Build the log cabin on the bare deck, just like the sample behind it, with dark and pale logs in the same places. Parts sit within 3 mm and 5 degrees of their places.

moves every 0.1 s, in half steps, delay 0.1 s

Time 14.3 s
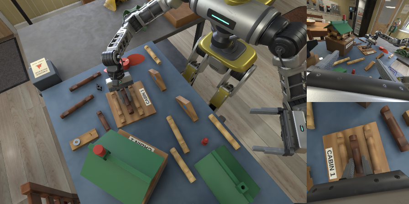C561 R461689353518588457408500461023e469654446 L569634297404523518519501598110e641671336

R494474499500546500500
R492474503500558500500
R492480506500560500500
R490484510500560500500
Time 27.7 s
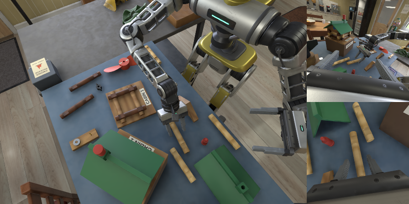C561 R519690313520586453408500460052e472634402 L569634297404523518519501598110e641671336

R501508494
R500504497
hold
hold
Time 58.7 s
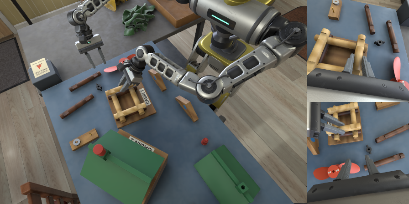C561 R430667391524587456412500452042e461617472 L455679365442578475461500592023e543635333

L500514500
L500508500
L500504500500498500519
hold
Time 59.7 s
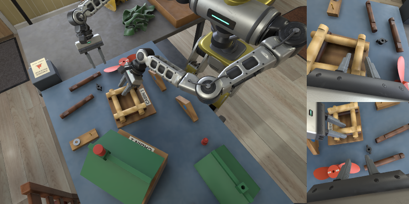C561 R430667390523587456411500454042e461617472 L456682365443578475460500592042e544636331

R472514451499546498500 L555434457500522497500
R468516446500552500500 L569446432501534494500
R467516445498554501500 L576454417501540492500
R465516446498556501500 L578460413501542492500
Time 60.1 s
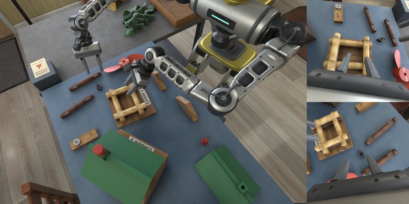C561 R423671379507586450401500488052e459619466 L469668354441580488480500598042e558630310

R464516447497556500500 L578464413501544492500
R465516446496556501500 L580464412500544493500
R467516448497556502500 L580464412500544493500
R466516450498556501500 L580464412500544493500
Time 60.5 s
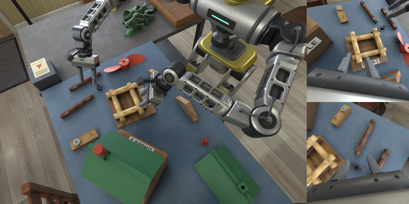C561 R416674369487585449403500525052e457620460 L484661337444583504508500600042e576626297

R466516450498556501500 L578464411500542493500
R467516452498554501500 L578464413497542492500
R472514458498548501500 L569468425498536494500
R476512468498540501500 L554476441499528496500
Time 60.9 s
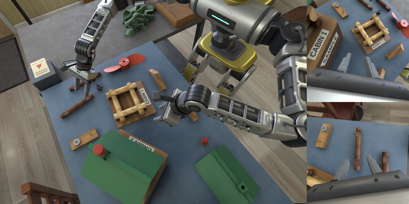C561 R409678358467584458421500562052e456621446 L501653317452585520540500592042e596621290

R487506482498522501500 L528488467498516497500
L507496490499506498500
R500500503500502500500
R500500500
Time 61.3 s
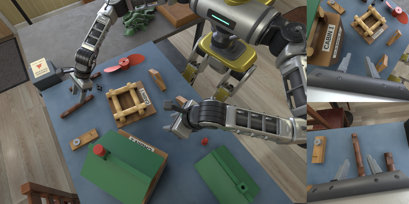C561 R406679353459584464434500575052e456622439 L508650309457586526552500586042e602619290

hold
R499504498
R492522493 L500500500
R487542485
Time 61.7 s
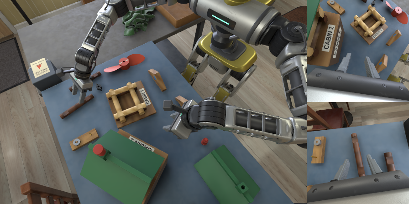C561 R405679353459584464435500576052e456622438 L508650309457587526552500586042e602619290

R484548485
R485542486
R489530491
R492518493
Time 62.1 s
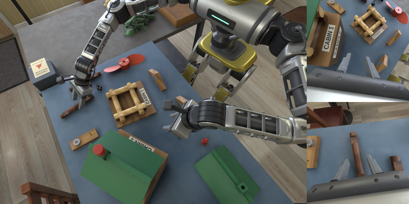C561 R402689350459584465435500576052e458627432 L508650309457587526552500586042e602619290

R495510496
hold
hold
R500500500500500500460
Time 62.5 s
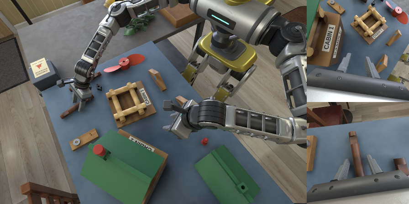C561 R401692349459584464435500576052e458628429 L508650309457587526552500586042e602619290

R500500500500500500460
R500500500500500500465
hold
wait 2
R512474499500480500500
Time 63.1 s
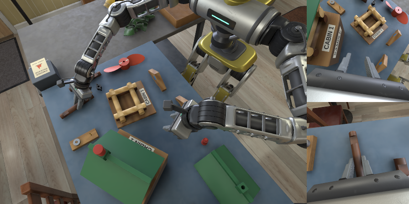C561 R401692349459584464435500576023e458628429 L508650309457587526552500586042e602619290

R526448496500462500500e489472535
R552442494500450500500
R579450492500442500500
R591456493500438500500
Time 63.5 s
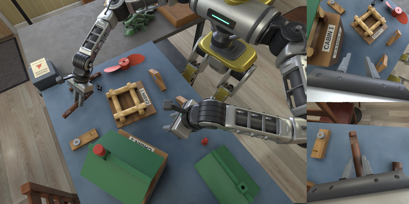C561 R410682348471584454415500552023e456623439 L508650309457587526552500586042e602619290

R600458494499436498500
R604460493500438497500
R602464494502438499500
R601470496500438500500
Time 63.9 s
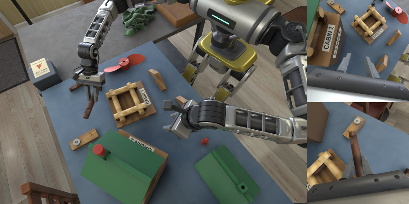C561 R429674347493584446401500513023e456622444 L508650309457587526552500586042e602619290

R595478498499440498500
R572500500500448497500
R547520500502460499500
R524516500500478500500
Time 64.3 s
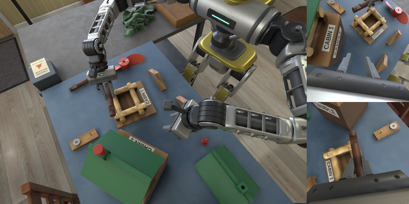C561 R448669346517584448405500469023e456622445 L508650309457587526552500586042e602619290

R507506500
hold
hold
R500514500
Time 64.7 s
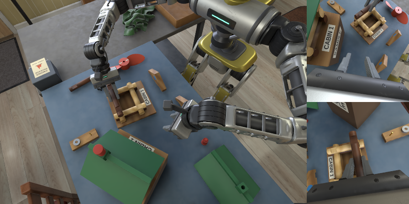C561 R451672346522584450408500460023e456623444 L508650309457587526552500586042e602619290

R498528501
R498530501
R500524500
R500518500
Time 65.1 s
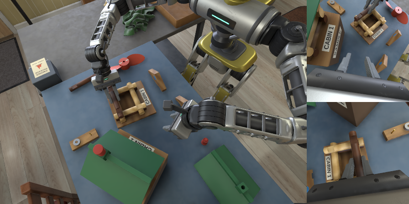C561 R451676346522584450408500460023e456625444 L508650309457587526552500586042e602619290

R500514500
R500508500
R500504500500500500519
hold
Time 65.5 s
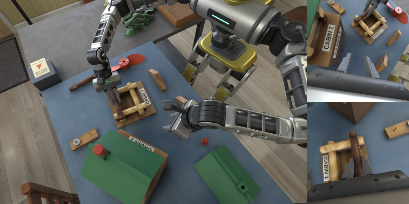C561 R451680346522584450408500460023e457626443 L508650309457587526552500586042e602619290

hold
hold
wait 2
R493472508500516500500
R484444519502534499510
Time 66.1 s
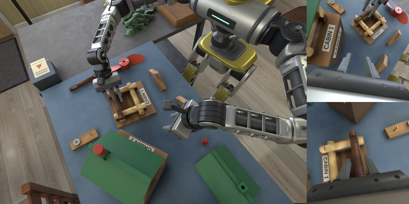C561 R451679346521584450408500462042e456625445 L508650309457587526552500586042e602619290

R471440531503546500500
R461454541503552500500e498460548
R449474549503554500500e502470550
R441494558503556500500
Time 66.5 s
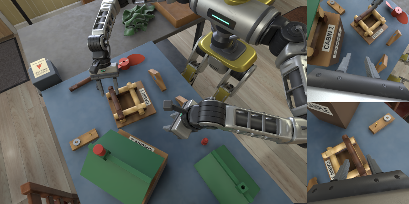C561 R445668353504585447400500492052e456619453 L508650309457587526552500586042e602619290

R433512564504556499500
R428524567503554498500
R428530570502554499500
R429532572503556500500
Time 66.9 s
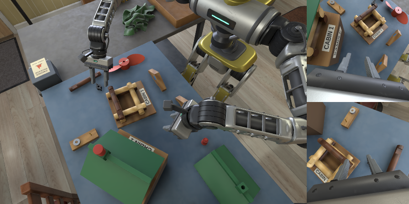C561 R431670367483586452406500534052e458618463 L508650309457587526552500586042e602619290

R428530570504556499500
R431530568503554498500
R442524560502546499500
R455518547502534499500
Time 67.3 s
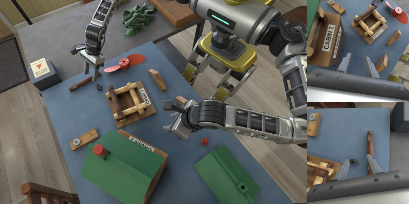C561 R415677382466587465428500570052e460619468 L508650309457587526552500586042e602619290

R474510526502520499500
hold
R500500500
hold
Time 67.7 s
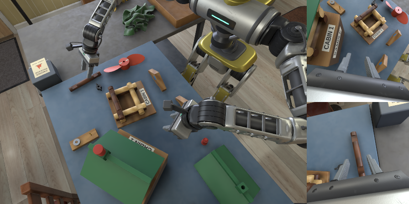C561 R409679389461588472441500581052e460619469 L508650309457587526552500586042e602619290

R499504498
R492522493
R485542486e495508479
R484548485
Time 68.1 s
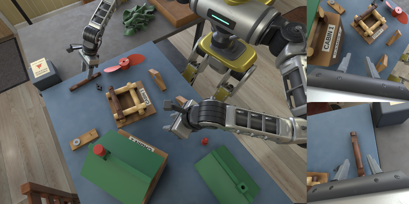C561 R408683388461588472441500581052e460620468 L508650309457587526552500586042e602619290

R483540487
R489532491
R492520493
R496510498
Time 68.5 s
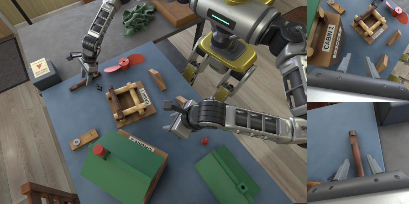C561 R405691385461588472441500581052e458623463 L508650309457587526552500586042e602619290

R499504498
hold
hold
R500498500500500500460
R500498500500500500460
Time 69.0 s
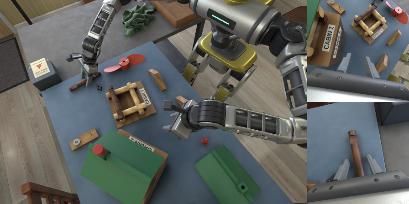C561 R404692385461588472441500581052e458623462 L508650309457587526552500586042e602619290

R500500500500500500460
R500500500500500500477
hold
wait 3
R503462498500492500500
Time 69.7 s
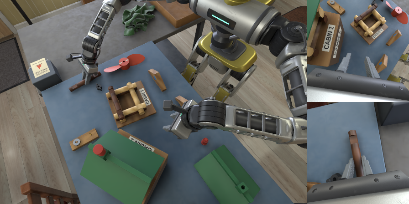C561 R404692385461588472441500581023e458623462 L508650309457587526552500586042e602619290

R512424493500480500500
R543412478500464500500
R577422463500450500500
R600444454500442500500
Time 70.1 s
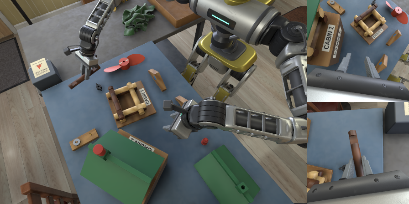C561 R411677382468588464426500567023e459619465 L508650309457587526552500586042e602619290

R613464447499440498500
R619476446499440498500e497494492
R621478446500438500500e493490480
R623478448500438500500
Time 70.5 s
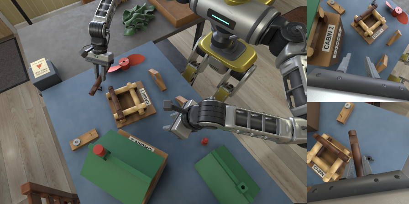C561 R440668369489588453402499521023e458616465 L508650309457587526552500586042e602619290

R621480449500438497500
R618486451500438497500
R610498454500442500500
R582526467500454500500
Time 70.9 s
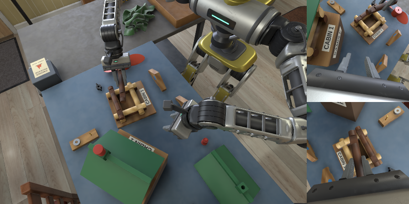C561 R463665359510588453402500479023e457617458 L508650309457587526552500586042e602619290

R549546482499470498500
R520534493499486498500
R506512498
hold
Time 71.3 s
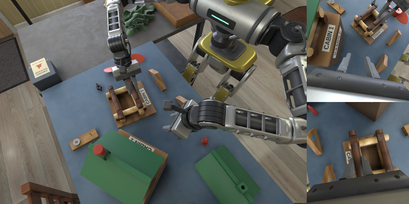C561 R472672355519588456408500460023e456621451 L508650309457587526552500586042e602619290

R498500501500500500500
hold
hold
R499514498
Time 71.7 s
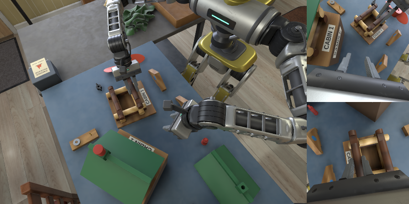C561 R472672355519588456408500460023e456621451 L508650309457587526552500586042e602619290

R499528498
R500530500
R498526501
R498520501
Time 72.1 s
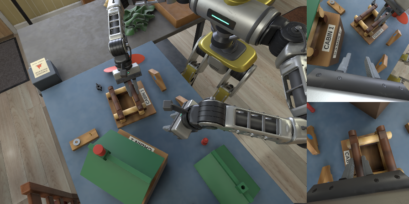C561 R472677355519588456408500460023e456622451 L508650309457587526552500586042e602619290

R500512500
R500508500
R500504500500500500519
hold
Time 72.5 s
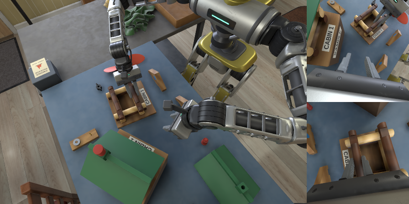C561 R472680355519588456408500460025e456624451 L508650309457587526552500586042e602619290

hold
hold
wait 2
R506470508500498500500
R519444513500498500514e497470512
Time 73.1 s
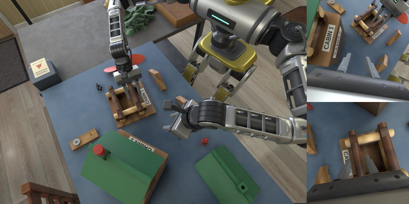C561 R472679355520588456408500460042e456624451 L508650309457587526552500586042e602619290

R554450505501496502500
R590474494504494502500
R607492484503492500500
R610502481503492500500
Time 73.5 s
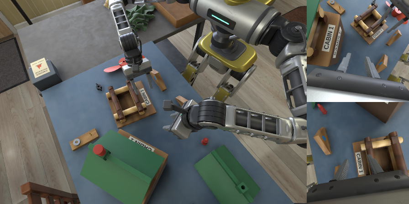C561 R486670355520588458410500457056e456619449 L508650309457587526552500586042e602619290

R610506481503492500500
R609508480503492500500
R607508481503492500500
R604508483503494500500e519506414
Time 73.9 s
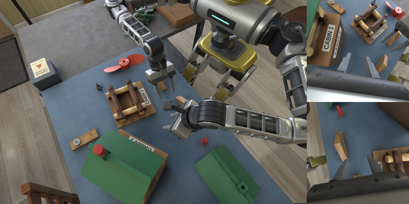C561 R514672350522589461413500451056e457623429 L508650309457587526552500586042e602619290

R588506485501494502500
R569504486
R538502494500498500500
R512500499
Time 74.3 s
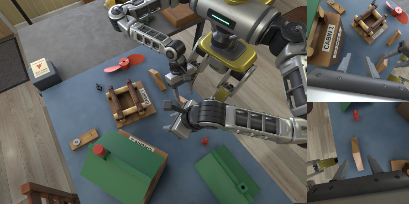C561 R529673348522590462414500448056e461623416 L508650309457587526552500586042e602619290

hold
hold
R505522489
R510544480
R512548479
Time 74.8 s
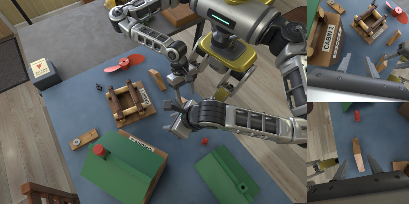C561 R530675347523590462415500448056e462625414 L508650309457587526552500586042e602619290

R511542485
R509530489
R504520492
R501510494
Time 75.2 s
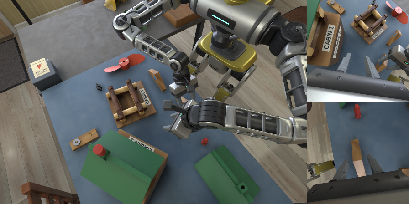C561 R532684343523590463415500448056e466631411 L508650309457587526552500586042e602619290

hold
hold
R500500500502500499460
R500500500502500499460
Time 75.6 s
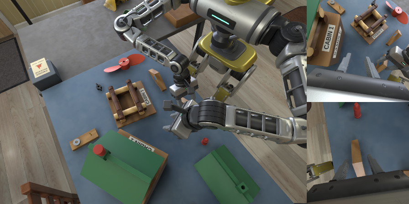C561 R532685342523590462415500448056e466631411 L508650309457587526552500586042e602619290

R500500500500500500461
hold
hold
hold
R497462500500516500500
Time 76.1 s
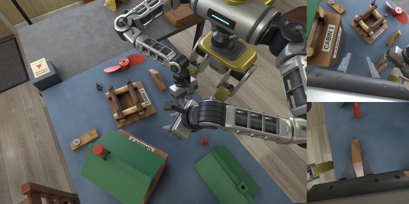C561 R532685342523590463415500448023e466631411 L508650309457587526552500586042e602619290

R492426499500536500500
R475412503500550500500e492458493
R453416510500558500500e488452504
R426436517500560500500
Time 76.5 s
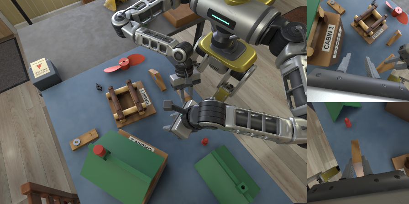C561 R526667343509590457402500481023e464623410 L508650309457587526552500586042e602619290

R405458522500562500500
R388476527501562502500
R379488531501560502500
R374492535500560500500
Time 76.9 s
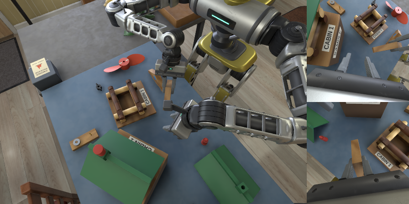C561 R506661348490590457402500522023e460619419 L508650309457587526552500586042e602619290

R373492536500560500500
R374492535501560502500e488484561
R377492535501560502500
R378494537500560500500
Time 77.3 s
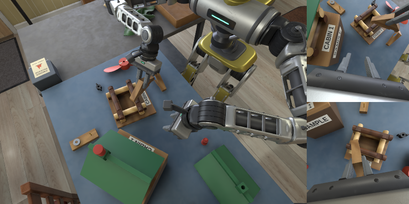C561 R475659358470590468427500568023e455617438 L508650309457587526552500586042e602620290

R387500535500560500500
R414512528501550502500
R444522518501538502500
R473516507500520500500
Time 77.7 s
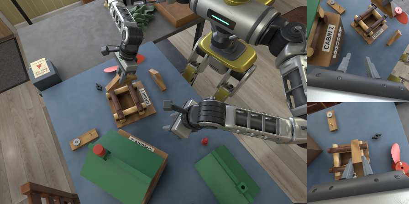C561 R456661364461590481455500589023e455617443 L508650309457587526552500586042e602619290

R494506502500506500500
hold
R502500499
R502502499
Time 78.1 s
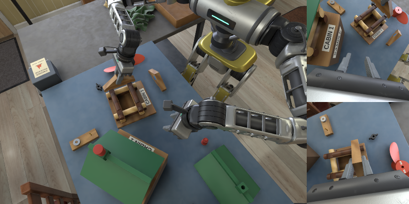C561 R454662364460590483460500592023e455618443 L508650309457587526552500586042e602619290

R502514499
R502526499
R500528500
R500524500
